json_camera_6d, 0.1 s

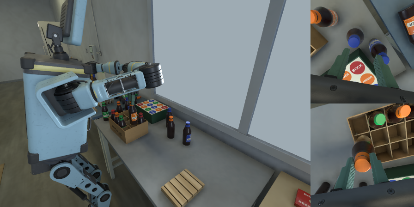R -161 -7 981, -4 93 36, -61 -31 73, 29. L -256 -123 1350, -6 89 44, 21 -42 88, 47. Base. Camera 1444, -3 -91 -42
{"right": {"position": [-0.161, -0.007, 0.981], "rotation": [-0.791, 0.192, -0.580, -0.610, -0.313, 0.728], "gripper": 0.029}, "left": {"position": [-0.256, -0.123, 1.350], "rotation": [-0.975, -0.144, 0.168, 0.214, -0.423, 0.881], "gripper": 0.047}, "base": [0.000, 0.000, 0.000]}

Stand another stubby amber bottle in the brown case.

{"right": {"position": [-0.160, 0.012, 0.990], "rotation": [-0.791, 0.193, -0.580, -0.610, -0.313, 0.728], "gripper": 0.000}, "left": {"position": [-0.256, -0.123, 1.350], "rotation": [-0.975, -0.144, 0.168, 0.214, -0.423, 0.881], "gripper": 0.047}, "base": [0.000, 0.000, 0.000]}
